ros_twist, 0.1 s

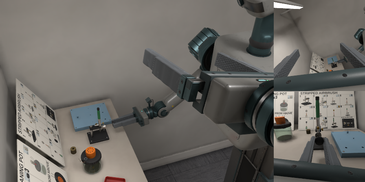R 377 -493 62, 99 0 -11, -2 -99 -16, 27. L 418 240 842, 7 -98 -16, -97 -3 -24, 128. Base. Camera 630 604 1078, -26 -77 -59, -95 32 0

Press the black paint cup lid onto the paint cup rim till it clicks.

right_twist: {linear: {x: 0.060, y: 0.007, z: 0.003}, angular: {x: -0.14, y: -0.10, z: 0.06}}
right_gripper: {position: 0.017}
left_twist: {linear: {x: 0.008, y: -0.002, z: -0.002}, angular: {x: 0.00, y: 0.00, z: 0.00}}
left_gripper: {position: 0.128}
cmd_vel: {linear: {x: 0.000, y: 0.000}, angular: {z: 0.00}}
